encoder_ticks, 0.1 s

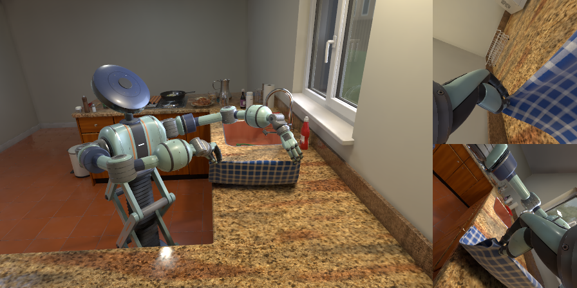R joints 100 8 -92 90 -42 39 110, 413 224 177, 10 47 -88, -61 73 32, 0, tips 14 36 126, 22 51 126, 3 51 127, -12 47 121. L joints 106 57 -99 63 107 -50 -54, 715 462 184, 38 27 -88, -67 74 -7, 0, tips 17 -46 122, 22 -59 126, 5 -55 125, -13 -51 122. Torso joints 387. Camera 1242 -621 771, -64 66 -39, 73 68 -3
3188,2134,998,3075,1567,2494,3294,0,14,36,126,22,51,126,3,51,127,-12,47,121,3250,2692,922,2766,3267,1485,1438,0,17,-46,122,22,-59,126,5,-55,125,-13,-51,122,387

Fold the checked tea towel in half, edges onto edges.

3103,2179,1020,3058,1585,2532,3213,0,17,57,118,20,39,121,4,42,123,-12,47,121,3212,2651,908,2753,3257,1542,1458,0,16,-52,119,21,-49,122,5,-52,123,-13,-51,122,387
